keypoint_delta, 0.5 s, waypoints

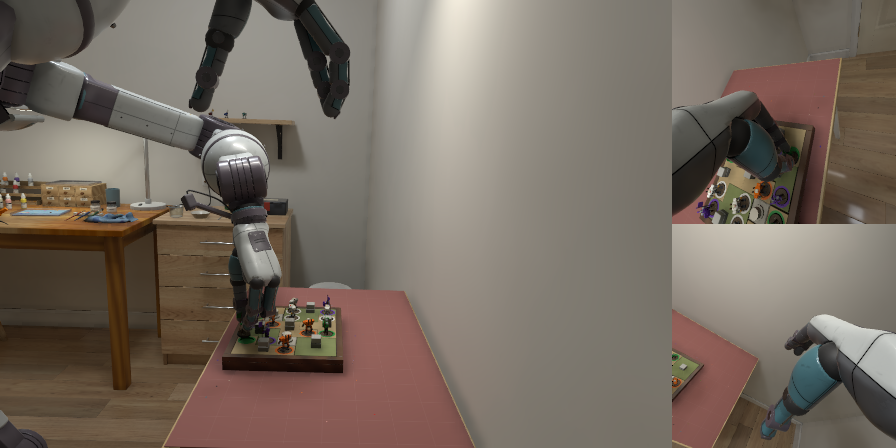R -77 -33 530, 0 100 0, 100 0 1, 119, tips 21 -14 152, 30 130 154, 6 130 155. L -149 334 795, -16 98 15, -63 -22 75, 0, tips 22 -43 153, 25 -68 155, 9 -54 87. Base. Camera 1181, 1 19 98, 100 -3 0

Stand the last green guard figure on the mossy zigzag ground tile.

R500500500 L504510494506501499507501499t500498500i500503499m500500501 B500500500
